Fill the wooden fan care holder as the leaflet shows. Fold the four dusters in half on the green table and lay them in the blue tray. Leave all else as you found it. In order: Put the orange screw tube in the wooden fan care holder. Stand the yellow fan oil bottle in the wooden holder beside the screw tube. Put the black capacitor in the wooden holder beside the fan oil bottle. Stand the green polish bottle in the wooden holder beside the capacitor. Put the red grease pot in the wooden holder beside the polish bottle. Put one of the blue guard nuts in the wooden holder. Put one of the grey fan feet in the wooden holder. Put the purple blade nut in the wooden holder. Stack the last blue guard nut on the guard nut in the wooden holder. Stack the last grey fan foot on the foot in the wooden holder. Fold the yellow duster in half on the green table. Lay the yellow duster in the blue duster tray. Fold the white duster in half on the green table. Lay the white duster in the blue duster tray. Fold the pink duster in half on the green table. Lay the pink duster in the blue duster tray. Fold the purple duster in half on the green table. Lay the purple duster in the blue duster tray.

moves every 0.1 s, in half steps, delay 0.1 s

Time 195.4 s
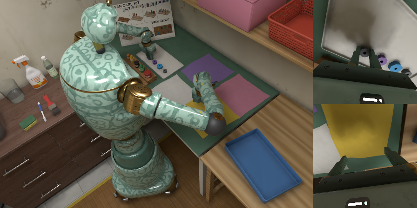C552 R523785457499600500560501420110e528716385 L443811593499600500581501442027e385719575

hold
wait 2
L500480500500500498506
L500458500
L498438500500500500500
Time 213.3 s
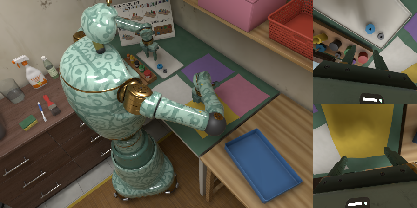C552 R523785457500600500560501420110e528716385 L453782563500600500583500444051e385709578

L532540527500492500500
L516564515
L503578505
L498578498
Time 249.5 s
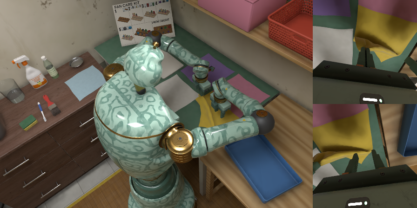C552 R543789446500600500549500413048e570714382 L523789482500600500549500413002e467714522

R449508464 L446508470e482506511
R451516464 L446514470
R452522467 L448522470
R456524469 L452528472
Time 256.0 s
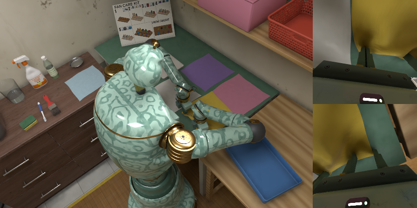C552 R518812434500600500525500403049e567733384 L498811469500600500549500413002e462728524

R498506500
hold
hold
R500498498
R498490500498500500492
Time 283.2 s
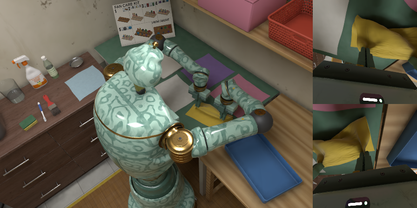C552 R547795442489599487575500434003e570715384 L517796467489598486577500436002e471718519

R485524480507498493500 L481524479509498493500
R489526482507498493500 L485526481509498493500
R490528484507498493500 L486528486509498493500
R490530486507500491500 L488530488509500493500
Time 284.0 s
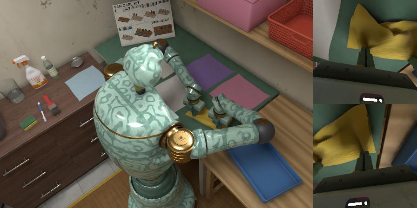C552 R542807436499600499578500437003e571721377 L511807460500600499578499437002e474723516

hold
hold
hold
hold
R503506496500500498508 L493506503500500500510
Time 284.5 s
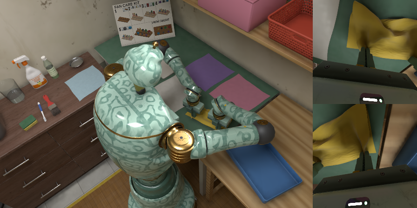C552 R542808436500600500578500437003e571722376 L511808460500600500578500437002e475724515

R505510495500498498521 L491512507500500500524
R507508493 L489508508
R509502491500500500513 L487502508502500500514
R512500490 L486500510
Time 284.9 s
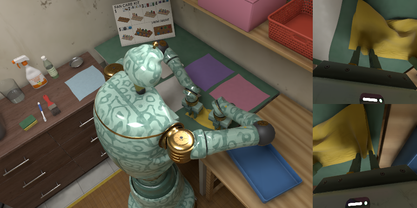C552 R543810434500600500578500438036e571722375 L509810462500600500578500437039e473725516

R512498490500500500513 L486500510500500500515
R511498492 L486498510
R509494491 L486494510
R507472493 L491472507
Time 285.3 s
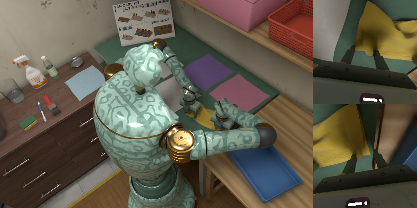C552 R546809432500600500578500438050e572722373 L506810464500600500578500437055e471724518

R506448499 L497448506500500502496
R513440520495502503500 L513440520495500503500
R522446540491504507496 L527446536491500507496
R527450551489504508500 L536450544491500509500
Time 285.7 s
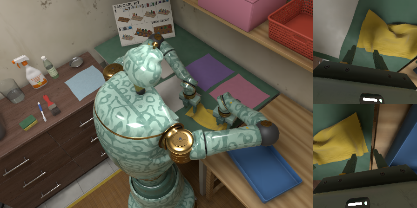C552 R549799435499600498578500437048e572716372 L508799467499600498578500437048e469718521

R528450553489504508500 L538450544491500509496
R527448551491504509500 L538448544491500509500
R525452546491504509500 L534452540491500509500
R516470529 L520470525493500505500
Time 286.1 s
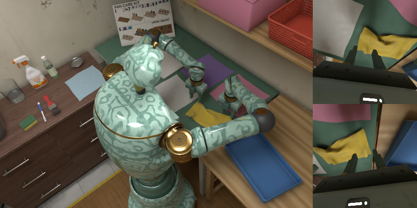C552 R555788446492599490576500435046e570710382 L516788477492599490578500437044e466711523

R504488511498502502497
R500498500500502500497
hold
hold
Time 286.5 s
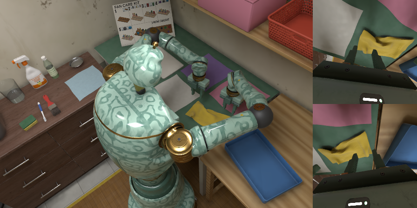C552 R556786448490599489575500434043e569708386 L517786479490599488578500437044e466710523

L500500500
hold
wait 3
R500500500500508500500 L500502500500492500500
R500504500500516500500 L500504500500482500500
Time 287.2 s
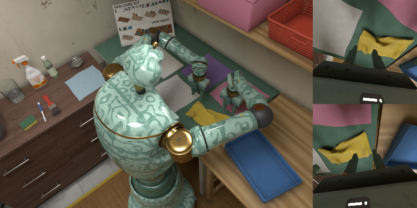C552 R556786448490599489574500433043e569708386 L518786479491599488578500438044e466710523

R502508502500524500500 L502506502500474500500
R502508502500532500500 L502508502500468500500
R501510504500536500500 L501510504500466500500
R503510505500534498500 L502510502500466500500
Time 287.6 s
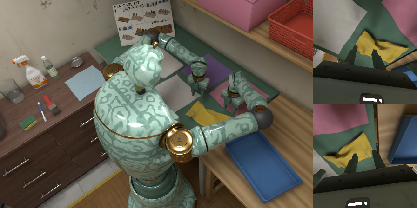C552 R557788449488599491559500419043e569710385 L518788479493599486589500455044e465712524

R503510505500534498500 L502510502500466500500
R504508503502534500500 L502510502500466500497
R502508502502534500500 L501508504500464500500
R502510502500534500497 L501508504500464500500
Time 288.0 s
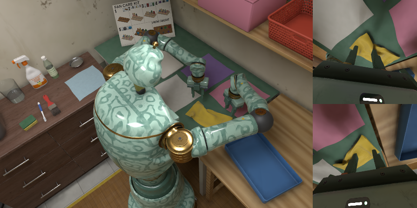C552 R558790450486599495537500407043e570713384 L519790480497599485598500479041e463715525

R503510505500534500500 L501510504500466500500
R503510505500534500500 L501510504500466500500
R504510503500534500500 L502510502500466500500
R504510503500534498500 L502510502500466500500
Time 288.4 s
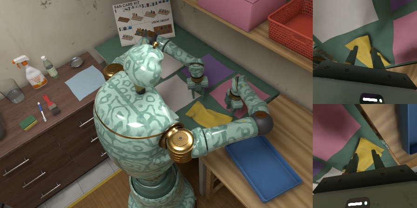C552 R558793451485599498512500401040e570716382 L519793481500599485600500506041e461717526

R503508505500534498500 L502508502500466500500
R501510504502534500500 L501508504500466498500
R504510503502536500500 L501510504500466500500
R504510503500534500500 L503510505500466500500
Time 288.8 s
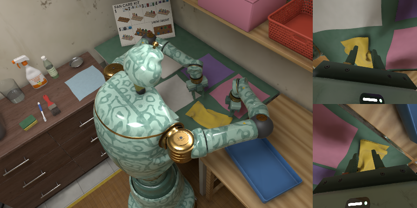C552 R559795452485599502485500401040e570719381 L520795482505599486595500531041e459720527

R503510505500534500500 L503508505500466500500
R503510505500534500500 L501510504500466500497
R504508503500534500500 L500510502500466500500
R502512502500532500500 L502510502500466500500
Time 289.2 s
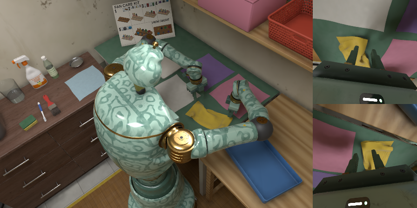C552 R560797452486599505460499408040e570722380 L520797483508599487584500555038e458723527

R501522504500526498500 L502518502500474500500
R501530504500518498500 L502528500500482500500
R498536502 L502534498500490500500
R498532502 L502530498
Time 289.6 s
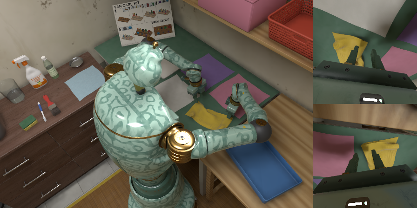C552 R560802453488599508445500417040e570725379 L521802483510599489573500569038e457727527

R498518500 L500518498
R498504500
hold
hold
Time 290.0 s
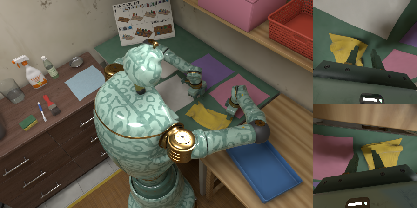C552 R560806453488599508445500416040e569728380 L521806483510599489572500569038e458729526

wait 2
R500506500 L500506500
R500514498 L498516500
R498522498 L498524498
R498524500 L498528498
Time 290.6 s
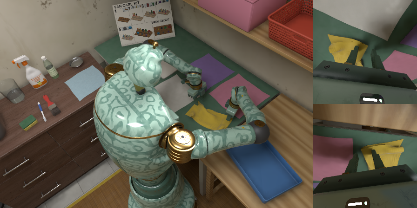C552 R560808453488599508445500416040e569729380 L521808483510599489572500569038e458730526

R498520500 L498522498
R498512498500500500492 L498514498500500498494
R499506496 L498506498
R499504496500500500493 L498506498500500500493
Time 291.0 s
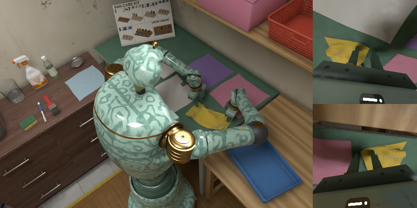C552 R560812453488599508445500416032e568731381 L521811483511599489572500569032e458733525

R497504495 L497508495
R497504495500500500490 L497506495500500500490
R495502493500500500490 L495506495500500498490
R497504493502500500496 L493506495500500500494
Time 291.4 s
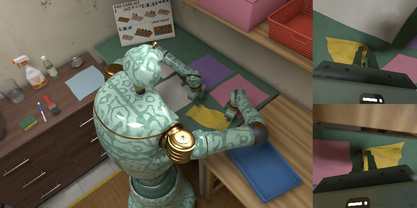C552 R559812452488599508445499416015e568731380 L520811482510599489572500569016e458733525

R497504493 L491508493
R497504493500500500496e501510492 L493508495500500500497
R495504493 L491506493
R495504491 L493506495500500502495
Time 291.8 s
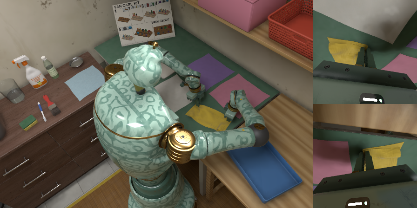C552 R559812452488599509445500416006e569732379 L520811481511599489573499569005e457733525

R495504491 L491508495
R495504491 L491506493
R495502493 L491506493
hold
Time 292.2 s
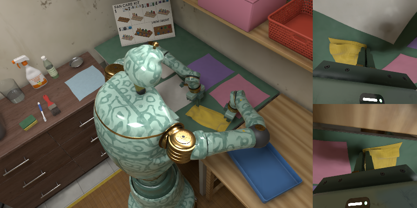C552 R558812451488599509445500416006e569732378 L519811481511599489573499569002e457733525

hold
hold
R497490493500504500500 L491494495500494502500
R496476489500506500500 L489480492500488502500
R492458485500510500495 L491462491500484500500
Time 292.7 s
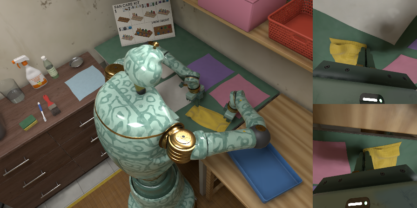C552 R558810450488599509444500417005e569732377 L518811480510599490571500571002e457733525

R489448482500512500500 L490450488500482500500
R487448480500510500500 L488448486500488500500
R483454477 L485454481
R480456473498504502500 L483456479
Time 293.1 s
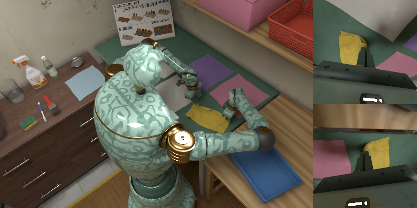C552 R555800446489599510438501422002e571726372 L516800477512599491563499577002e456729527

R478458470498504502500 L479456479500502500500
R478456470500504500500 L477456478500504500500
R478456468500504500500 L477456476
R478456468500504500500 L481456477500504502500
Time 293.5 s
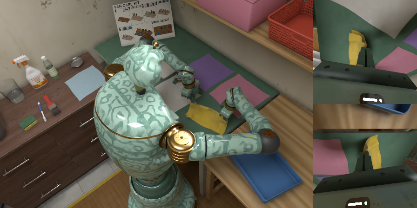C552 R551789439489599510435501424002e573720364 L511790472512599491565499576002e455723529

R478456470500504502500 L483456479500504502500
R480454475498506502500 L485454481500506500500
R481452477498506500500 L488450486500508500500
R483450481500508500500 L492448489498508500500
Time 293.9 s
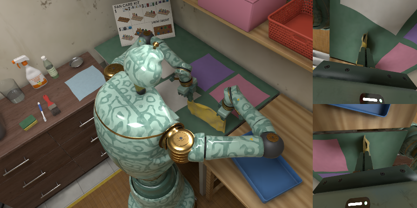C552 R546779433489599510433500426002e573715358 L508780469511599490568499573002e456717529

R485450481500510500500 L495448493500508500500
R486452484500508502500 L497452495500508500500
R488458488500506502500 L497458495500508502500
R489466490500506500500 L498466498500506502500
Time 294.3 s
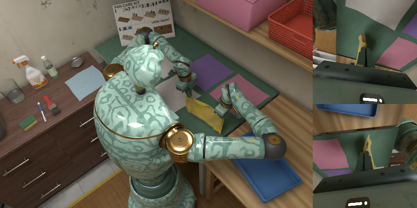C552 R544770430489599511429500430002e573712355 L507771467511599489572500570002e456712529

R493476493 L500476498500504500500
R497488495498502500500 L500486498
L498496498500502500500
hold
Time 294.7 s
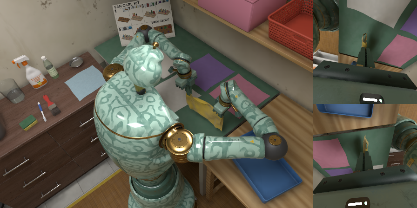C552 R543766429490599511427500432002e573709354 L507766467510599489573500568002e456709529

L500500500
hold
hold
B500499500
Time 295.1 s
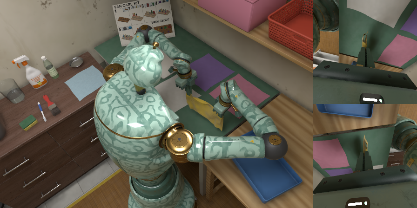C552 R543766429490599510427500432002e573709354 L507766467510599489574500568002e456709529

B500493500
B500485500
B500475500
R503500496502502500500 B500467500
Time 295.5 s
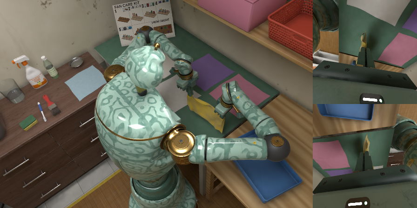C552 R545766426490599510427500432002e574709352 L509766464510599489574500568002e458709527

B500460501
B500454501
R498498498 B500448501
B500445501
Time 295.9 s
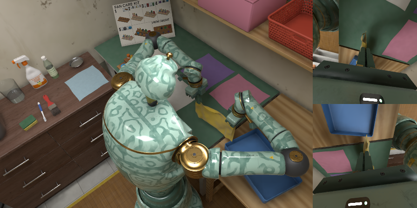C552 R558766409490599511427500432002e588709334 L522766447510599489574500568002e471709509

B500443501
B500442500
B500443500
B500446501
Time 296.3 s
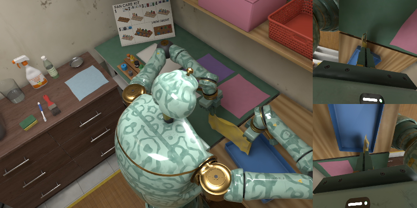C552 R571766391490599511427500432002e599709319 L535766430510599489573500568002e482709494

B500450501
B500455500
B500461500
B500469501
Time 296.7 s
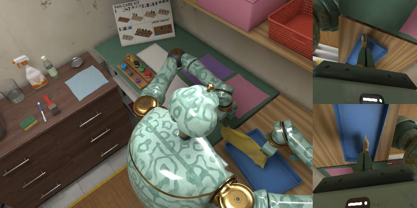C552 R584766374490599511427500432002e613709302 L548766413510599489573500568002e495709476

B500477501
B500486500
hold
hold
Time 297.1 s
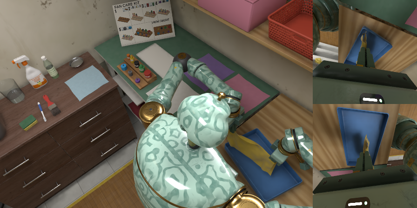C552 R589766367490599511427500432002e619709293 L553766406510599489573500568002e502709467

B500500500
hold
hold
hold
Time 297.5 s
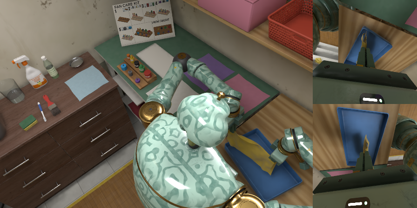C552 R589766368490599511427500432002e619709293 L553766406510599489573500568002e502709468

hold
hold
hold
R496502489500506500500 L505502495500508500500
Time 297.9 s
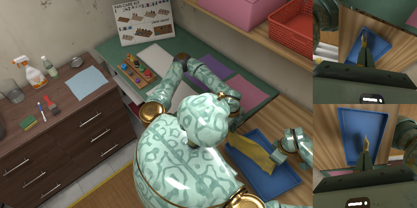C552 R589766368490599511427500432002e619709293 L553766406510599489573500568002e502709468

R489506478500512500500 L510508489500516500500
R485508467500518500500 L515512482500522500500
R482510461500522500500 L519514479500526500500
R480512459500524500500 L519516479500530500500
